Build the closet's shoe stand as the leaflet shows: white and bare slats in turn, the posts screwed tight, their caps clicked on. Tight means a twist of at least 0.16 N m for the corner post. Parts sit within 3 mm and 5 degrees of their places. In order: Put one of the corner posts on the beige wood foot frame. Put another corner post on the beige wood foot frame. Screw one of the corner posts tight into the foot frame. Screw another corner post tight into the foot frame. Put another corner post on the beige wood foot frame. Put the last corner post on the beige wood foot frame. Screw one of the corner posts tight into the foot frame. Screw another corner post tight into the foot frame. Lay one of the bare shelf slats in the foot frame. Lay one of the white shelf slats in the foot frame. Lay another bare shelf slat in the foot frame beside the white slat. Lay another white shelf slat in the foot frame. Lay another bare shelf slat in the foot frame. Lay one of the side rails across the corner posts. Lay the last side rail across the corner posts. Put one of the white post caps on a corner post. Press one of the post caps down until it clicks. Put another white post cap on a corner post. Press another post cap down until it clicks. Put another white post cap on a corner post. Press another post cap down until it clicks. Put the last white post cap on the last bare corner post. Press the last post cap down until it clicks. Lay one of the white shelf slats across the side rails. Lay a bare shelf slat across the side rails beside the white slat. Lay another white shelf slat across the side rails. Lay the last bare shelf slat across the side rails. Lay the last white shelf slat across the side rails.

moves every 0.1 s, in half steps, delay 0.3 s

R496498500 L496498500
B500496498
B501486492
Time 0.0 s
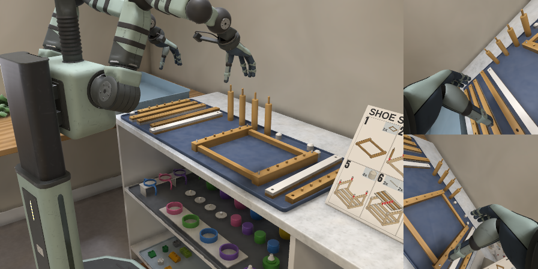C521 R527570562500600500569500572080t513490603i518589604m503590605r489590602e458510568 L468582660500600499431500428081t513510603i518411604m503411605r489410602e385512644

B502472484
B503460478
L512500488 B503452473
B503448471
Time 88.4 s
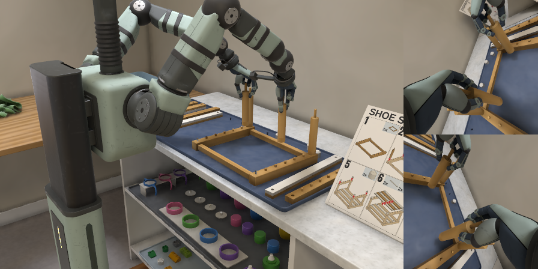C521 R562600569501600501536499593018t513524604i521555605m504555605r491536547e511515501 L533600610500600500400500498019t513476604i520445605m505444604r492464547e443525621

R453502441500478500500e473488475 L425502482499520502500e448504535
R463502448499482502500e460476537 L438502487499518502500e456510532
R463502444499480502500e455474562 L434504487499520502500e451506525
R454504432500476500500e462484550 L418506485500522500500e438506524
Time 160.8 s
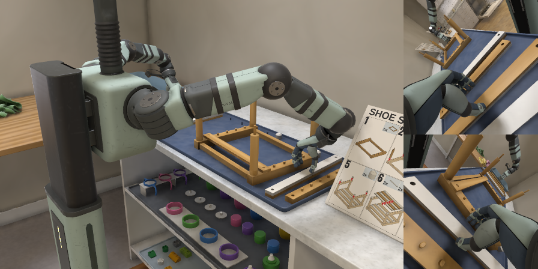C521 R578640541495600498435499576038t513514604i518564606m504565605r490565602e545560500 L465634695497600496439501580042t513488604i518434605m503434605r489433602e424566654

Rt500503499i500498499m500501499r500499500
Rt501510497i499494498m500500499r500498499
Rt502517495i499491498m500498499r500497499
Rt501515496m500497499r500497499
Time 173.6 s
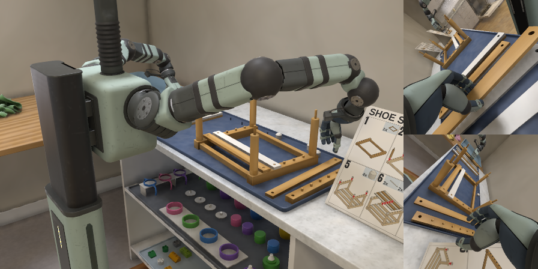C521 R588606511500600501479499598041t512512605i518566606m503566605r489567602e532547466 L464633695496600496439501579026t513480605i518442605m503442605r490443602e423565654

hold
hold
R496498500 Lt498486496r500502500
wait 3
L507480488500496500500
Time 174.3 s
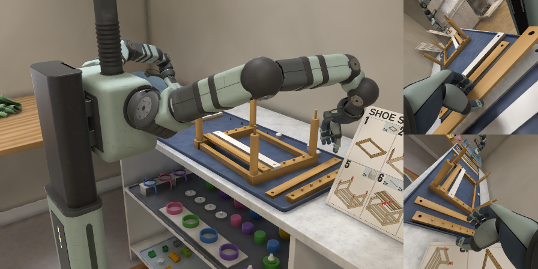C521 R588605512500600501480499598041t512512605i518566606m503566605r489567602e532547466 L464633695496600496439501579026t512480604i518442605m503442605r489442603e423565654

L515458474502492501500
L524436458502486501500
L533420447500480500500
L538414441500478500500e472438481
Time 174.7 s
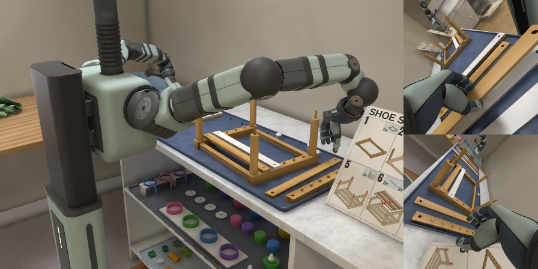C521 R588605512500600501480499598041t512512605i518566606m503566605r489567602e532547466 L465631694496600496437501578026t512480604i518442605m503442605r489442603e421560653

L540414438500476500500e472450481
L544420435500474500500
L546426432500472500500t501486497r500504499
L551432428500470500500
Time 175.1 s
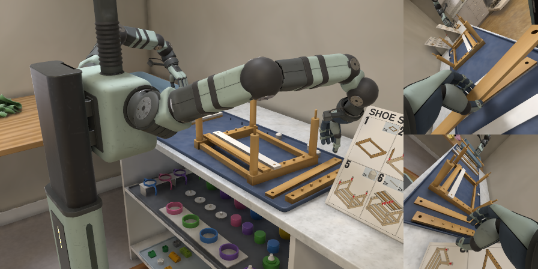C521 R587605511500600501480499598041t512512605i518566606m503566605r489567602e532547466 L473614682496600496426500568026t512480604i518442605m503442605r489442603e413546649

L554440423500468500500
L557450417498466499500
L560460417498464499500
L560472417500462500500
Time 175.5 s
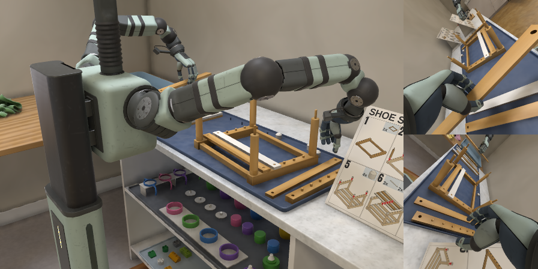C521 R587605512500600501480499598041t512512605i518566606m503566605r489567602e532547466 L486598665496600496412499547026t513480604i518442605m503442605r489443603e407540646

L561480415500462500500
L559488414498462499500e538486490
L559496414498462499500
L560508417498462499500
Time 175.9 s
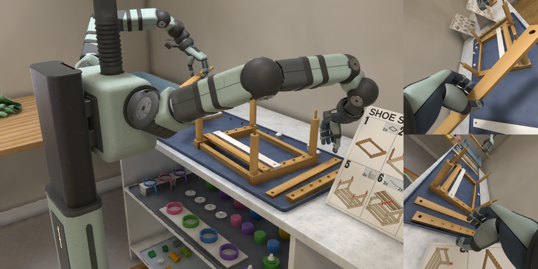C521 R588605512500600501480499598041t512512605i518566606m503566605r489567602e532547466 L498591649497600495403498524026t513480604i518442605m503442605r489443603e409536644

L561516415498464499500
L560526412500464500500
L558534416500466500500
L556544419498470499500e599502453
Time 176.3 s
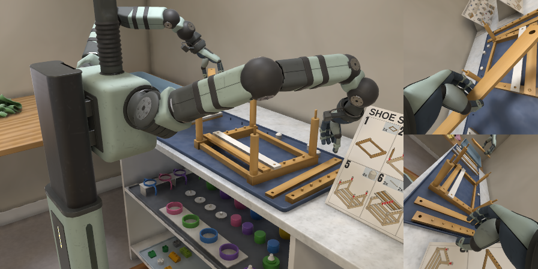C521 R588606511500600501480499598041t512512605i518566606m503566605r489567602e532547466 L512592631499600494400498496026t513480604i518442605m503442605r489443603e422531639

L556552424498472499500
L550562430500474500500
L548568433500478500500
L545574434498482499500
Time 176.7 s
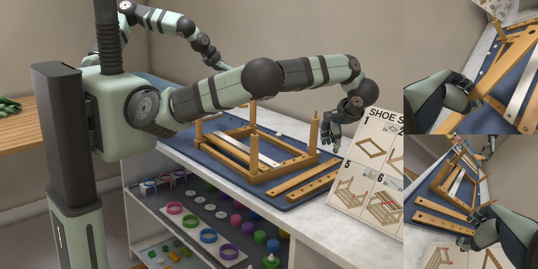C521 R588606511500600501480499598041t512512605i518566606m503566605r489567602e532547466 L527602610500600494405498469026t513480604i518442605m503442605r489443603e442530628

L542578439498484499500
L538578446500486500500
L533574450500488500500
L525558461501490498500
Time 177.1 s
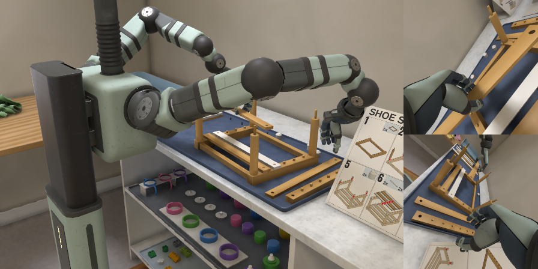C521 R588606511500600501480499598041t512512605i518566606m503566605r489567602e532547466 L538618596500600493411497455026t513480604i518442605m503442605r489443603e461537615

L514538476501494498500
L504518489
hold
hold
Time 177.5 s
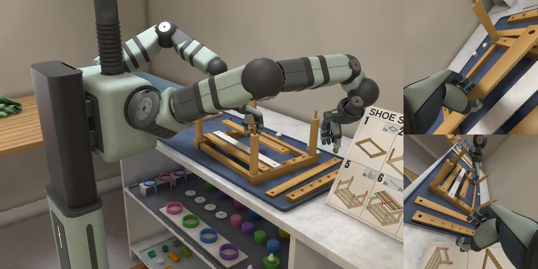C521 R588606511500600501480499598041t512512605i518566606m503566605r489567602e532547466 L545631588500600494414497449026t513480604i518442605m503442605r489443603e472546605

hold
hold
Lt499486496
hold
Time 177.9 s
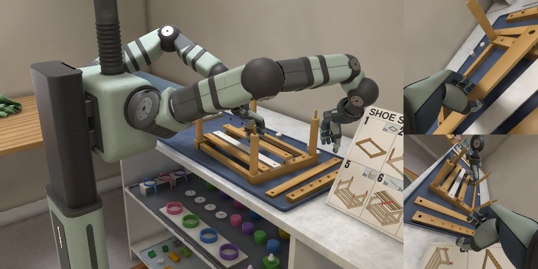C521 R588606511500600501480499598041t512512605i518566606m503566605r489567602e532547466 L545632587501600494414497449026t513480604i518442605m503442605r489443603e472547604

hold
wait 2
L495498504
hold
hold
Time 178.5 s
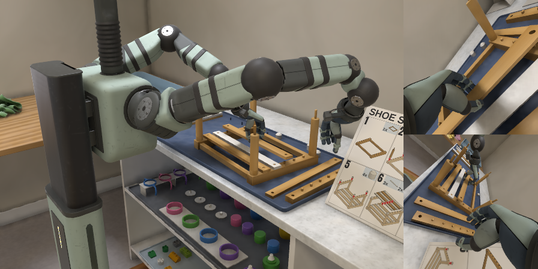C521 R588606511500600501480499598041t512512605i518566606m503566605r489567602e532547466 L545632587501600494414497449026t513480604i518442605m503442605r489443603e472547604

L497498501
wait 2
L496504500501500498500
L495510501
L493510500504500498500
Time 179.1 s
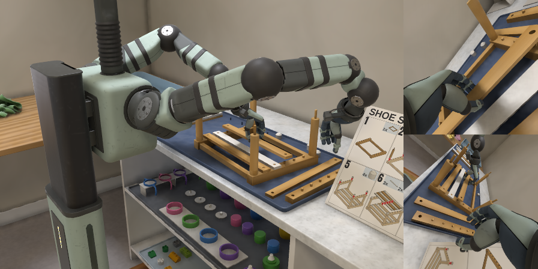C521 R588606511500600501480499598041t512512605i518566606m503566605r489567602e532547466 L545632588501600494414497449026t513480604i518442605m503442605r489443603e472547605

L495508501504498498500
L495506501
hold
L497498501
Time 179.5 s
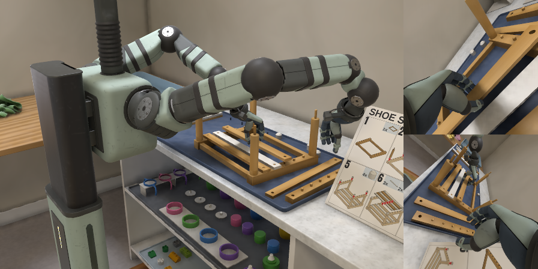C521 R588606511500600501480499598041t512512605i518566606m503566605r489567602e532547466 L544635588502600496414500448026t513480604i518442605m503442605r489443603e473548604

hold
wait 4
L496498500501502498500e502508504
hold
hold
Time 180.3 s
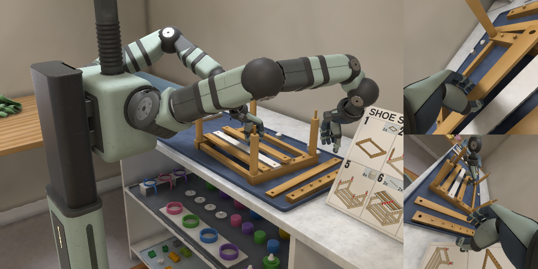C521 R588606511500600501480499598041t512512605i518566606m503566605r489567602e532547466 L544635588502600496414500448026t513480604i518442605m503442605r489443603e473548604

L498500499500500500500
L498504499
L496506500
L496506500
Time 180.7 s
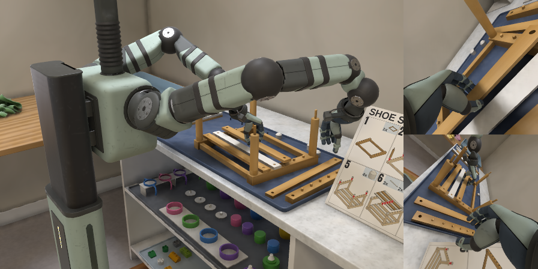C521 R588606511500600501480499598041t512512605i518566606m503566605r489567602e532547466 L544635588503600497414501449026t513480604i518442605m503442605r489443603e473549605

L497506501
L497506501
L497504501
L497502501
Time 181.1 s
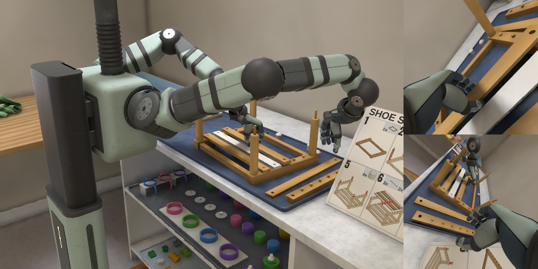C521 R588606511500600501480499598041t512512605i518566606m503566605r489567602e532547466 L544637588502600497414500449026t513480604i518442605m503442605r489443603e473550605

hold
hold
Lt499493498i500504499m500502499r500502500
Lt500499500i500501500m500501500r500501500
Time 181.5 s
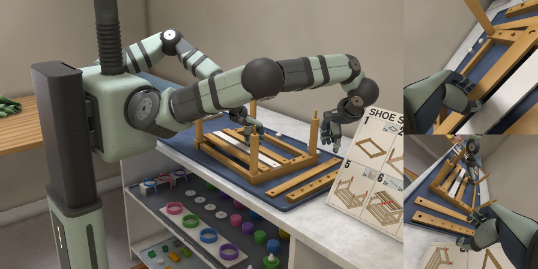C521 R588606511500600501480499598041t512512605i518566606m503566605r489567602e532547466 L544638588502600497414500449026t513481604i518442605m503442605r489442603e473550605

Lt500501500i500499500m500499500r500499500
hold
Lt500501500i500499500m500499500r500498500
Li500499500m500498500
Lt500502500i500499500
hold
L497496501t500503500
hold
L497496501500500500500
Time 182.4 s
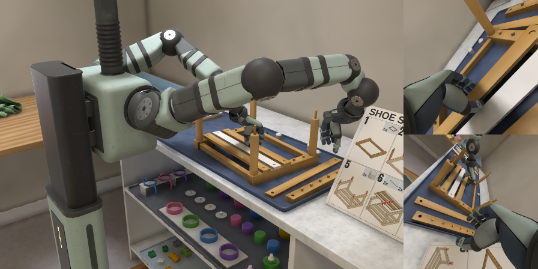C521 R588606511500600501480499598041t512512605i518566606m503566605r489567602e532547466 L544638588502600497414500449030t513482604i518440605m503439605r489440603e473550605

Lt500503500
L492492507500498500500
L481484521500492500500
L465476540500484500500
L453468558500476500500t499500500m500499500r500498500
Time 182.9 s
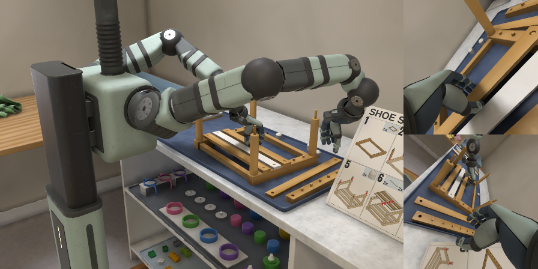C521 R588606511500600501480499598041t512512605i518566606m503566605r489567602e532547466 L544637588502600497414500448031t513483604i518440605m503439605r489440603e473550605

L446464570500470500500r500497499
L442464577500466500500t500498500i500499500
L438466580500464500500r501499500
L438470580500464500500
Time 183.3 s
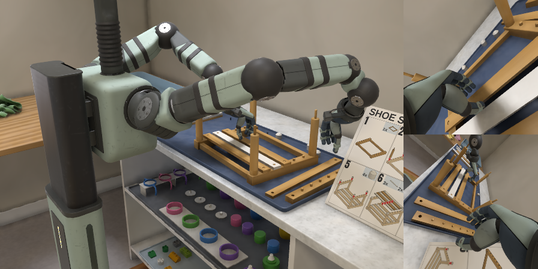C521 R588606511500600501480499598041t512512605i518566606m503566605r489567602e532547466 L535631600503600497424500435033t512484604i518440605m503438605r489439603e467544611

L438474580500464500500t500503500i500497500m500498500r500498500e465486537
L438478580502464501500
L441482579502466501500m500498500e467476518
L442484577500464500500r500499500e467476513
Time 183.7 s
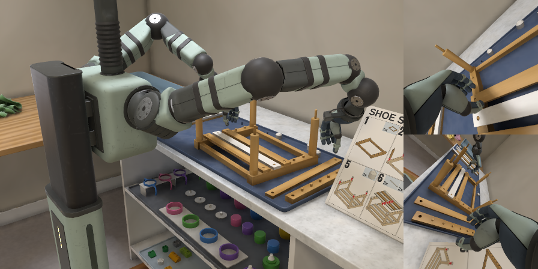C521 R588606511500600501480499598041t512512605i518566606m503566605r489567602e532547466 L522624617504600498445500417033t513483604i518438605m503438605r490437602e458538620

L442486573500464500500e468486519
L441492574500464500500e472484512
L443494575500464500500e476486509
L444496574500464500500e479490509
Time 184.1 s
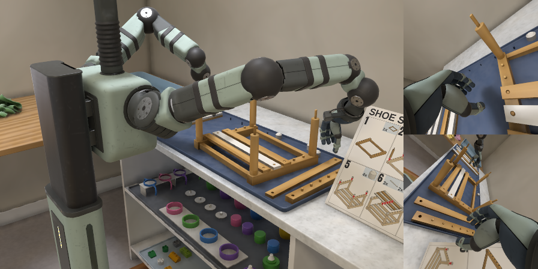C521 R588606511500600501480499598041t512512605i518566606m503566605r489567602e532547466 L507621636504600499472500404037t512486604i518436605m503436605r489435602e450534625

L442500573500464500500e480492507
L441502574502466501500
L439504578502464501500
L437508581500464500500
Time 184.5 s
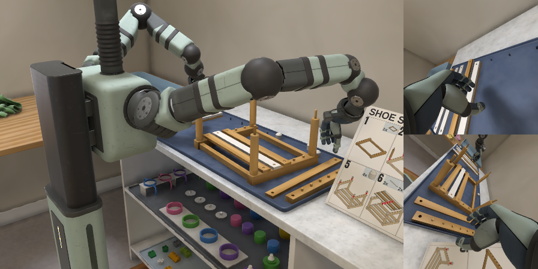C521 R588606511500600501480499598041t512512605i518566606m503566605r489567602e532547466 L495621652504600500499500400037t512486604i518436605m503436605r489435602e444530627

L436512583500466500500
L436516583500466500500e485514522
L437518581501468498500e489514519
L438520580501470498500
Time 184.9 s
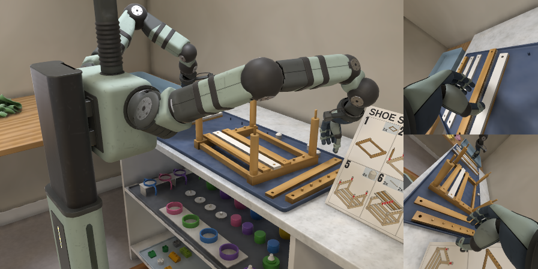C521 R588606511500600501480499598041t512512605i518566606m503566605r489567602e532547466 L483623668504600501523500403037t512486604i518436605m503436605r489435602e439533633

L438524580500472500500
L437530581500474500500
L441532579502478501500
L444532574502480501500
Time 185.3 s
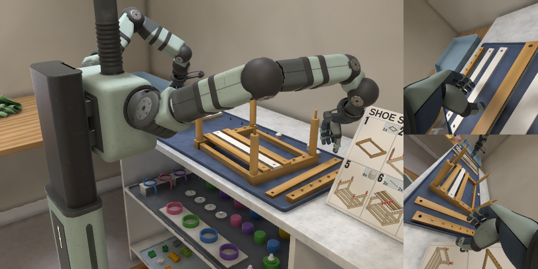C521 R588606511500600501480499598041t512512605i518566606m503566605r489567602e532547466 L468628688503600502547500412037t512486604i518436605m503436605r489435602e435537638

L453530561501484498500
L466522543501488498500
L476512525
L490504510500498500500
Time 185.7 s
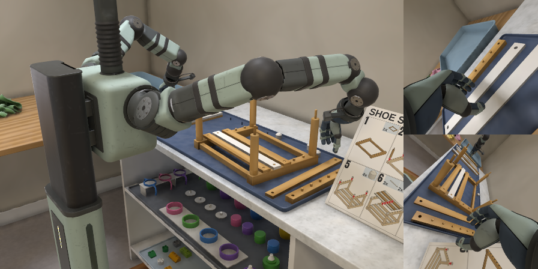C521 R588606512500600501480499598041t512512605i518566606m503566605r489567602e532547466 L458635701503600503558501419037t512486604i518436605m503436605r489435602e433545644

hold
hold
hold
hold
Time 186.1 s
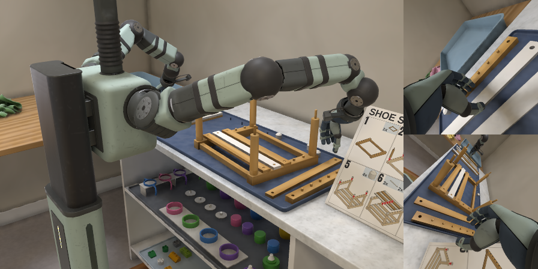C521 R588606511500600501480499598041t512512605i518566606m503566605r489567602e532547466 L455636705503600503561501420037t512486604i518436605m503436605r489435602e433547645

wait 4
L498500499
L499500497
hold
hold
hold
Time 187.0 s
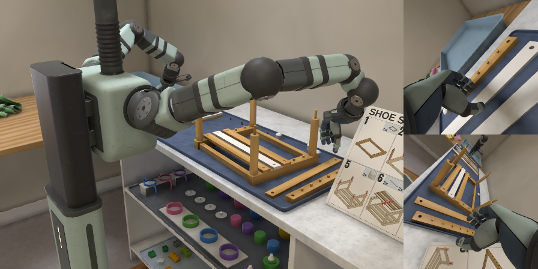C521 R588606511500600501480499598041t512512605i518566606m503566605r489567602e532547466 L456636705503600503561501420037t512486604i518436605m503436605r489435602e433547645

L493520500
L491540499502498501500t500498500i500501500m500502500r500502500
L491546499t500495500i500505500m500506500r500505500
L496538500t500492500i500508500m500509500r500509500
L497522501t500490500i500510500m500506500r500505500
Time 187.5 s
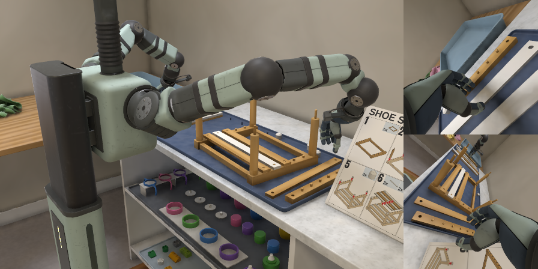C521 R588606511500600501480499598041t512512605i518566606m503566605r489567602e532547466 L455639705503600503561501421037t512486604i518436605m503436605r489435602e434550646

L499510497498500499500t500501500i499500500m500501499r500505500
Lt501495499i500501499m500500499r500502499
Lt501492498i500502499m500501499
Lt501488498i500505499m500504500
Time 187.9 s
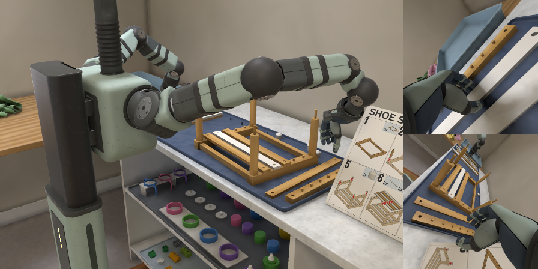C521 R588605512500600501480499598041t512512605i518566606m503566605r489567602e532547466 L454646705502600504561502421027t512481605i518442606m503442606r489442602e435553647

Li500506499m500504499
Lt501487497i500507498m500505499
Lt501486496i500508498m500506498
hold
L497498498m501505499
L497480498
L497458501
L497450501
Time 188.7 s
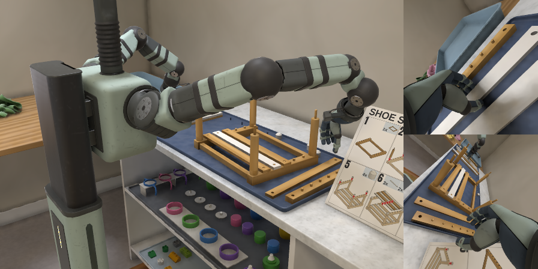C521 R588606511500600501480499598041t512512605i518566606m503566605r489567602e532547466 L454646704502600503561501421026t513480604i518442605m503442605r489442602e435553647

L497456498
L497474498
hold
hold
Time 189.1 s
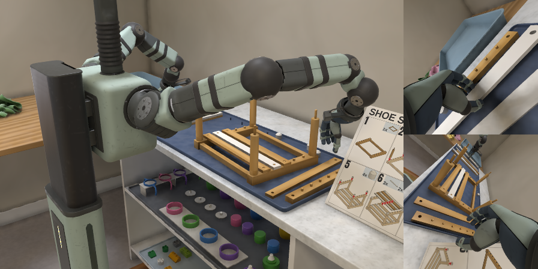C521 R588605511500600501480499598041t512512605i518566606m503566605r489567602e532547466 L454638705502600503561501421026t513480604i518442605m504442605r489442602e433547646

hold
hold
L498488499500508500500
L498478499500516500500
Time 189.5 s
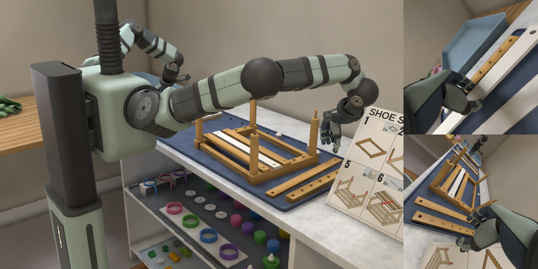C521 R588606512500600501480499598041t512512605i518566606m503566605r489567602e532547466 L454636705502600503561501421026t513480604i518442605m504442605r489442602e433547645

L500468496500524500500
L503462490500532500500
L509460484500536500500
L515464478500536500500
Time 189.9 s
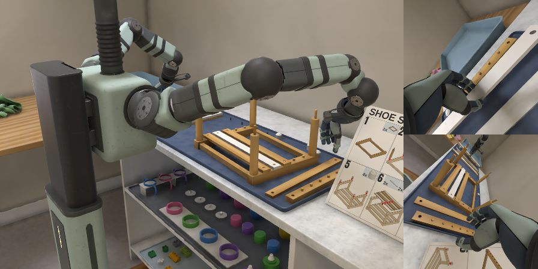C521 R588606512500600501480499598041t512512605i518566606m503566605r489567602e532547466 L455633704502600503555501416026t513480604i518442605m504442605r489442602e429543645

L524468470500536500500e471476490
L532472461500536500500
L539478453500536500500
L545482445500536500500
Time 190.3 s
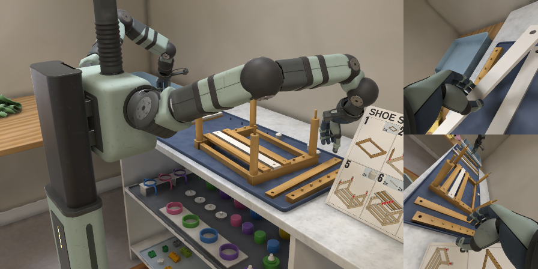C521 R587605511500600501480499598041t512512605i518566606m503566605r489567602e532547466 L458625701503600502530501405026t513480604i518442605m504442605r489442602e421535642

L553488436498536499500
L561492427498536499500
L564496421499534502500
L567498421499534502500
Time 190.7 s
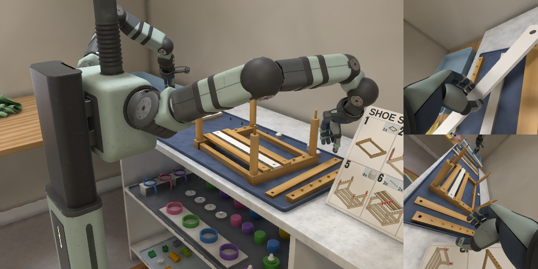C521 R588605511500600501480499598041t512512605i518566606m503566605r489567602e532547466 L468621690503600501503501400026t513480604i518442605m504442605r489442602e419531639

L569500420498536499500
L568500419498536499500e533498487
L566500418498534499500
L567498421500534500500
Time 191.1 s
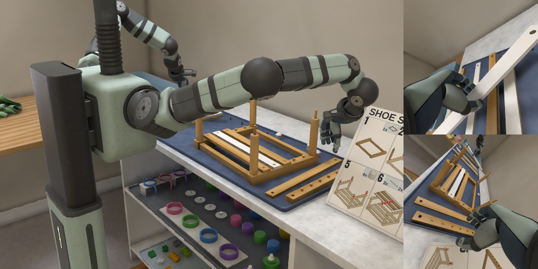C521 R588606511500600501480499598041t512512605i518566606m503566605r489567602e532547466 L483620673503600500476500403026t513480604i518442605m504442605r489442602e426528634

L567500421500534500500
L568500419498534499500
L567498421498534499500
L566500422500534500500
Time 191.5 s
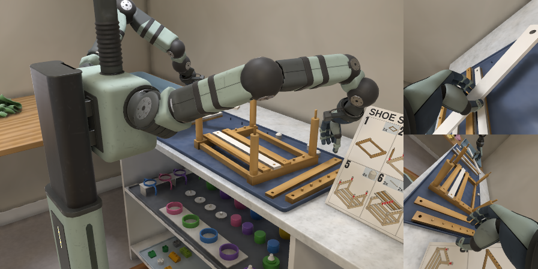C521 R588606511500600501480499598041t512512605i518566606m503566605r489567602e532547466 L498620655503600499452500412026t513480604i518442605m504442605r489442602e434527629

L567502421500530500500
L568506419498528499500
L568508419498526499500e553520473
L567510421498522499500e556524467
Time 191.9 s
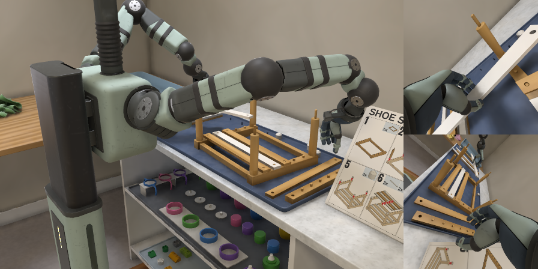C521 R588606511500600501480499598041t512512605i518566606m503566605r489567602e532547466 L516621635502600498429500429026t513480604i518442605m504442605r489442602e444527623

L566514422500518500500e559528458
L564518421500514500500e559532453
L564522421498510499500
L563522423498508499500
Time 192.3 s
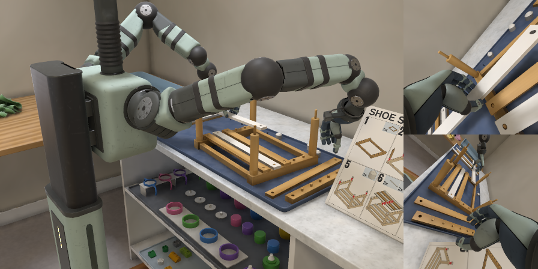C521 R588606511500600501480499598041t512512605i518566606m503566605r489567602e532547466 L531624618501600497418499443026t513480604i518442605m504442605r489442602e456532615

L560524428
L555524433
L542520448501500498500e539548460
L526512467t499486497r501502500e526542483
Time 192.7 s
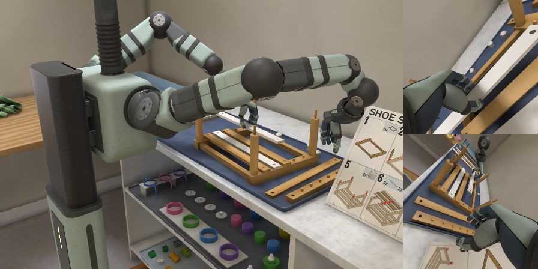C521 R588606511500600501480499598041t512512605i518566606m503566605r489567602e532547466 L546629601500600496415498448026t513480604i518442605m504442605r489442602e468540603

L511504485
hold
hold
hold
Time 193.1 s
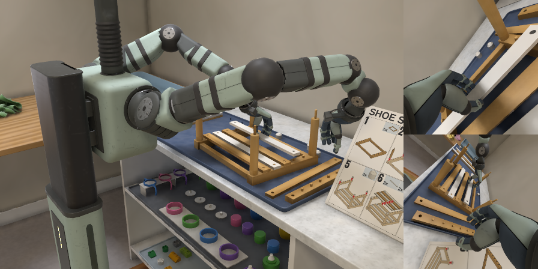C521 R588606511500600501480499598041t512512605i518566606m503566605r489567602e532547466 L553632593501600496415499448026t513480604i518442605m504442605r490442602e474548598

hold
hold
hold
Lt501485496
hold
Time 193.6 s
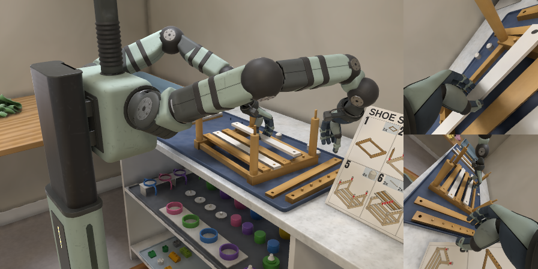C521 R588606511500600501480499598041t512512605i518566606m503566605r489567602e532547466 L553632593501600496415499448026t512480604i518442605m504442605r490442602e474548598

hold
L496498502
hold
hold
hold
